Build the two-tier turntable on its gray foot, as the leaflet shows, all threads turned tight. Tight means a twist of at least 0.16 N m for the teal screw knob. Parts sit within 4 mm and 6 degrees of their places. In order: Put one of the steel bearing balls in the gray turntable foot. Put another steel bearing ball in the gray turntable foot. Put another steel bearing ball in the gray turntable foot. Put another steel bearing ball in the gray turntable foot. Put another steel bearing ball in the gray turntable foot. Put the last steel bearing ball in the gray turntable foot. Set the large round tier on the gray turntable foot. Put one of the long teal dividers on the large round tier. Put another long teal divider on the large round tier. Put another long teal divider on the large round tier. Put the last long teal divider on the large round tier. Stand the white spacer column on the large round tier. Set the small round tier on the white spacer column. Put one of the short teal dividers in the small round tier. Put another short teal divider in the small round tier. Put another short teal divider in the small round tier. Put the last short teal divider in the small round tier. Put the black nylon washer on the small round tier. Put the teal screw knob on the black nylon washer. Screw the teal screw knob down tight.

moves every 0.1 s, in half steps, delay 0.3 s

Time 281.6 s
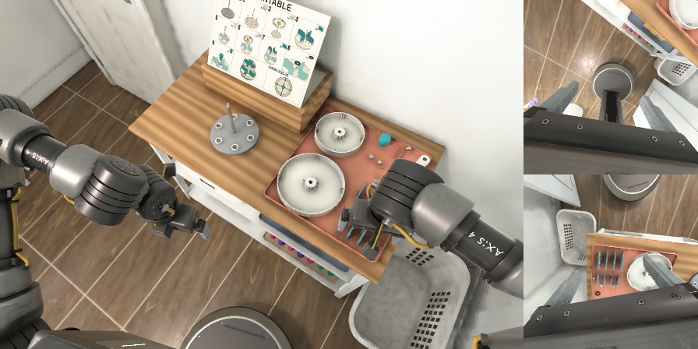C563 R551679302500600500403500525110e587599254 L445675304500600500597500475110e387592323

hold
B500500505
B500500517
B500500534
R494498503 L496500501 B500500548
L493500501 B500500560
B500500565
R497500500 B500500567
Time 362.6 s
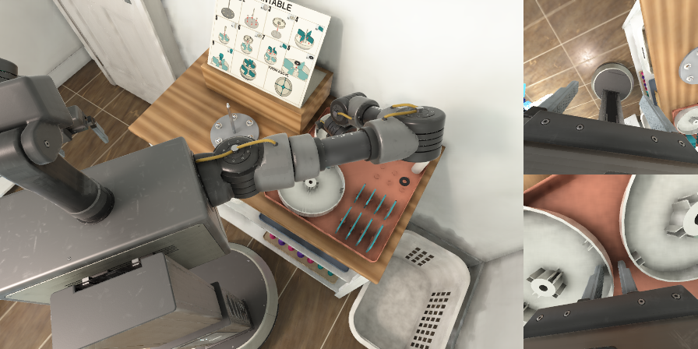C563 R547747386501600500568500574013e574642346 L368675363500600500593500537110e311592344

R499496501
R500480500
R497462500
R490454501
R478452506500498503500
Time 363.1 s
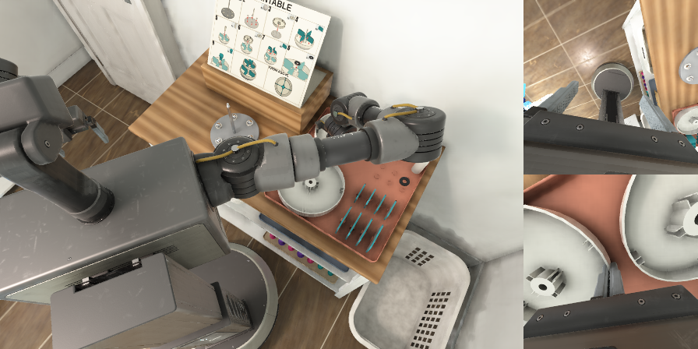C563 R547747386501600500567500574001e574642346 L368675363500600500593500536110e311592344

R454462515499490501500
R430476524499484501500
R409486531499480501500
R399492535499476501500
R394492535499474501500
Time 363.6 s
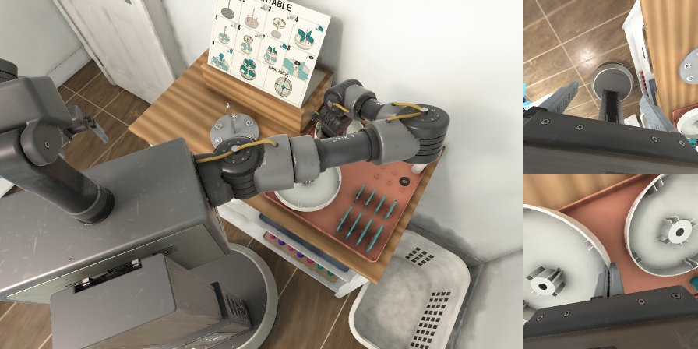C563 R540736388501600500563499577001e575640345 L368675363500600500593500537110e311592344

R392490533499474501500
R395486533499472501500e440508612
R397480532497472500500e431500609
R397470532497470503500e423488603
R398462528497468503500e419468593 Le499502501
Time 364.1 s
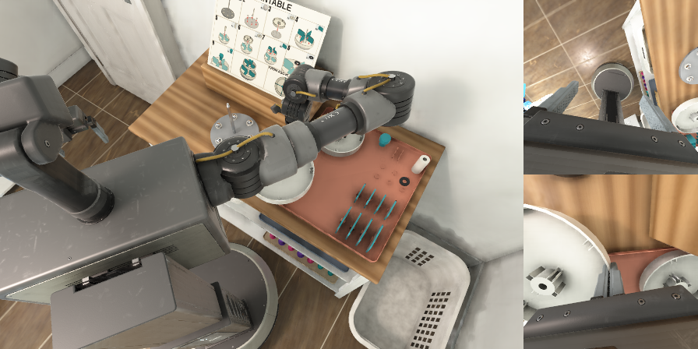C563 R510733398501600501542499591001e562644377 L368675363500600500593500537110e311592344

R404450528499466501500e417444584 Le497502500
R411440527499466501500e416426568
R418428526499464501500e417412551
R427424526499464501500e426414535
R431420534499464501500e432424524
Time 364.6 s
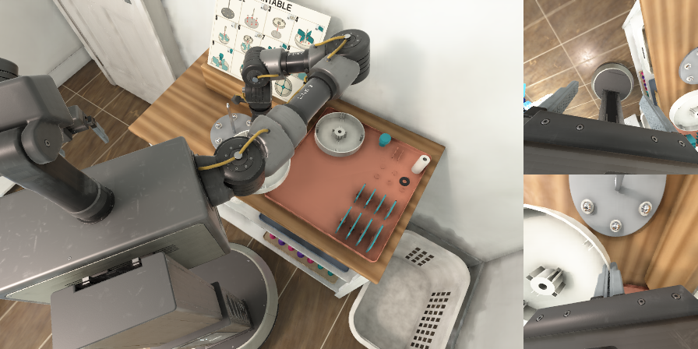C563 R483722407500600500512500599001e539633402 L368675363500600500593500536110e311592344

R433422539499464501500e433424515
R436430548499462501500e434432511
R435438559499464501500
R433450572499464501500
R434466579500464500500
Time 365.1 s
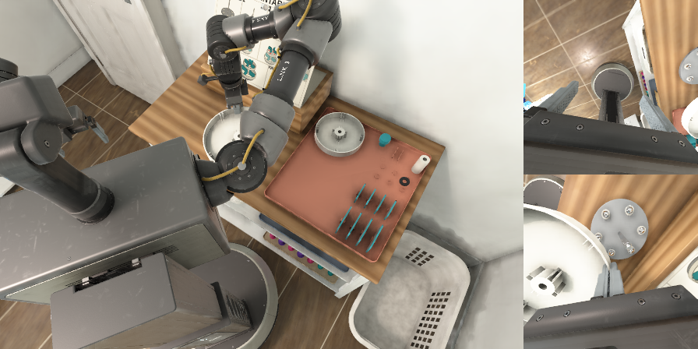C563 R466703415500600500480500598001e524615408 L368675363500600500593500536110e311592344

R437482585500468500500
R441496581500472500500
R455510566500478500500e431504517
R471522545500486500500e451508512
R486524523500492500500
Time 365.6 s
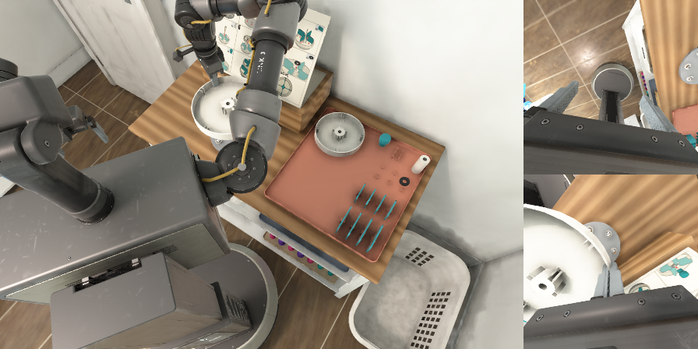C563 R446694438500600500447500585001e500607413 L368675363500600500593500537110e311592344

R497520508
R503514500
R501508499
hold
hold
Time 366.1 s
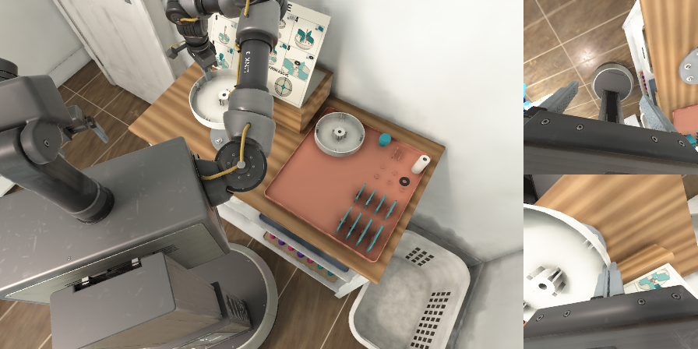C563 R442699445499600500440500580001e493609415 L368675363500600500593500536110e311592344

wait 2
R501498499497500497500
R501500499
R501508499499498496500
R501518499500496494500
R501526499
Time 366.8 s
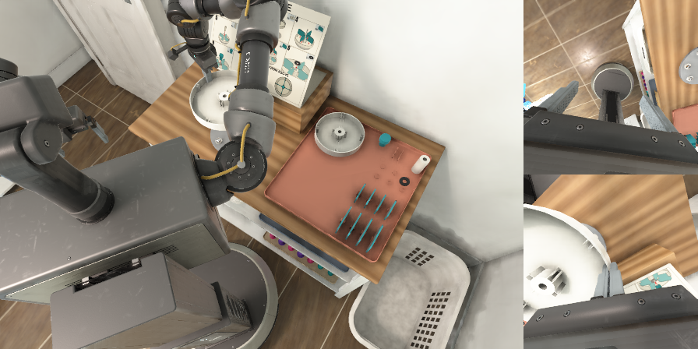C563 R442700445500600500441500580001e492609416 L368675363500600500593500536110e311592344

R501528499
R501528499
R500532497
R500546497
R500562500
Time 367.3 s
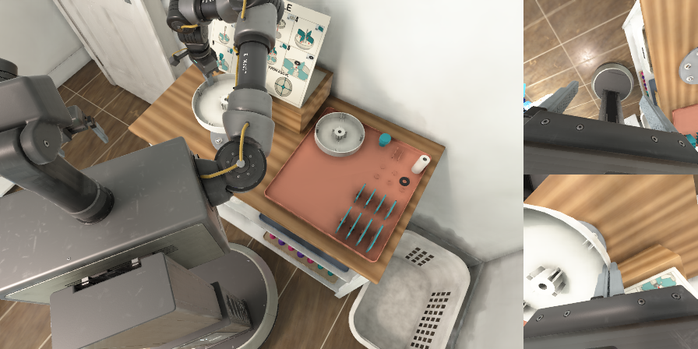C563 R442706445502600501439501579001e491613417 L368675363500600500593500537110e311592344

R500578500
R501590499
R501584499
R500572497
R499552499
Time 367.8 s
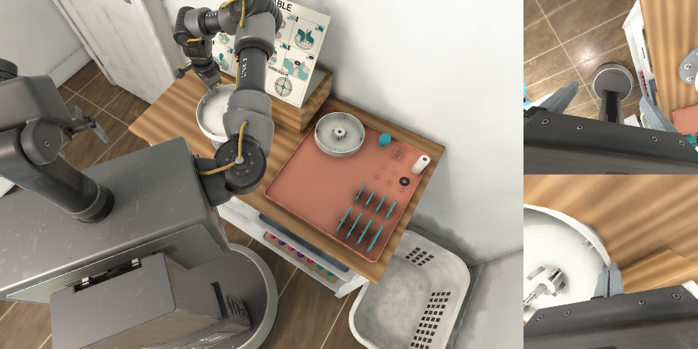C563 R442721445502600500439501579001e489622419 L368675363500600500593500536110e311592344

R500536497
R500520497
R501510499
R500502500
hold
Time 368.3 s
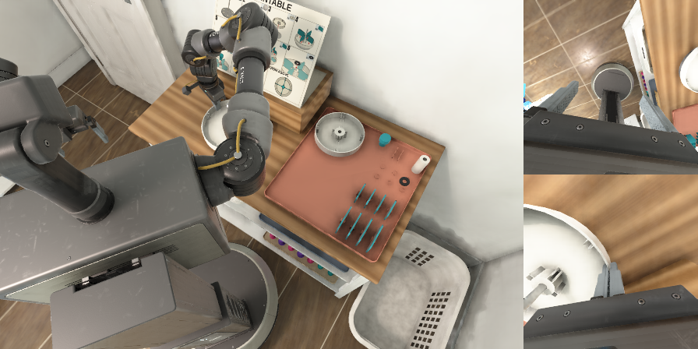C563 R442739445502600500439501579001e486635421 L368675363500600500593500536110e311592344

hold
hold
R501500499500500500525
hold
hold
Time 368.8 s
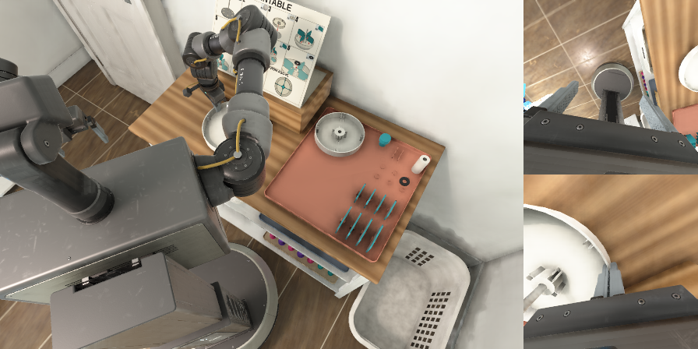C563 R442740445502600500439501579001e486636421 L368675363500600500593500536110e311592344

hold
hold
hold
R500490500
R500472500
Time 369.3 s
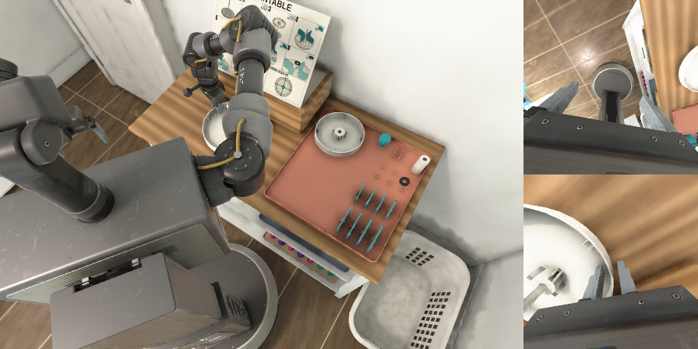C563 R442740445502600500439501579026e486636421 L368675363500600500593500537110e311592344

R507452496500506500500
R523440490500516500500
R545438481500532500500
R566444472500548500500e579462482
R582456463500558500500e592470476
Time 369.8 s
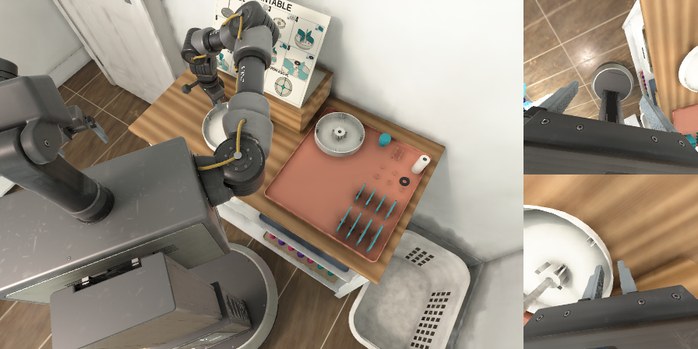C563 R443735444502600500441501580026e488632421 L368675363500600500593500537110e311592344

R587472456500562500500
R586490449499564501500
R585504444499564501500
R588516439499564499500
R592522435499564499500
